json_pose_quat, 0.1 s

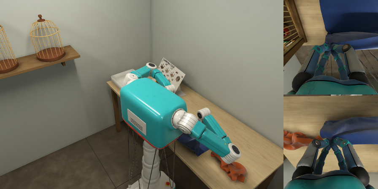R 258 -238 193, 0 -1 -100, 78 63 -1, 6, tips 0 -9 123, 8 0 123, 0 11 123, -6 0 123. L 285 105 196, -1 0 -100, 62 -79 0, 2, tips 0 10 122, 6 0 123, 0 -6 123, -10 0 123. Base. Camera -720 -818 1353, 50 63 -59, 77 -63 -2
{"right": {"position": [0.258, -0.238, 0.193], "rotation": [0.003, 0.433, 0.901, -0.004], "gripper": 0.006, "thumb": [0.000, -0.009, 0.123], "index": [0.008, 0.000, 0.123], "middle": [0.000, 0.011, 0.123], "ring": [-0.006, 0.000, 0.123]}, "left": {"position": [0.285, 0.105, 0.196], "rotation": [0.001, 0.945, 0.327, -0.003], "gripper": 0.002, "thumb": [0.000, 0.010, 0.122], "index": [0.006, 0.000, 0.123], "middle": [0.000, -0.006, 0.123], "ring": [-0.010, 0.000, 0.123]}, "base": [0.000, 0.000, 0.000]}

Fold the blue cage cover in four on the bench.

{"right": {"position": [0.255, -0.238, 0.194], "gripper": 0.000, "thumb": [0.000, 0.015, 0.107], "index": [-0.021, 0.000, 0.099], "middle": [0.000, -0.022, 0.098], "ring": [0.023, 0.000, 0.098]}, "left": {"position": [0.281, 0.105, 0.197], "rotation": [-0.002, 0.945, 0.327, 0.000], "gripper": 0.000, "thumb": [0.000, -0.011, 0.109], "index": [-0.023, 0.000, 0.098], "middle": [0.000, 0.024, 0.097], "ring": [0.020, 0.000, 0.099]}, "base": [-0.029, 0.001, -0.009]}
